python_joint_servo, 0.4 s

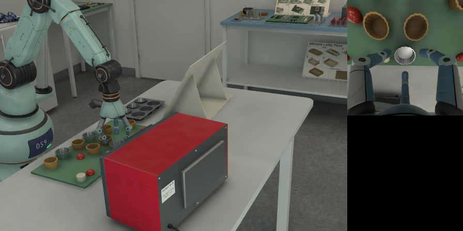R joints 4 20 110 2 39 -65, 433 -31 812, 0 1 -100, 51 86 1, 68, tips 0 -42 147, 37 21 146, -36 21 146. Torso joints 162. Base. Camera 1295 -1247 1520, -42 82 -40, 90 43 -5
arm.servo_j([0.073, 0.348, 1.923, 0.037, 0.677, -1.134])
arm.gripper.move(0.068)
arm.move_thumb(0.000, -0.042, 0.147)
arm.move_index(0.037, 0.021, 0.146)
arm.move_middle(-0.036, 0.021, 0.146)
torso.move(0.162)
base.move(0.000, 0.000, 0.000)

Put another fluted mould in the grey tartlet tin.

arm.servo_j([0.075, 0.350, 1.921, 0.029, 0.674, -1.130])
arm.gripper.move(0.069)
arm.move_middle(-0.037, 0.021, 0.146)
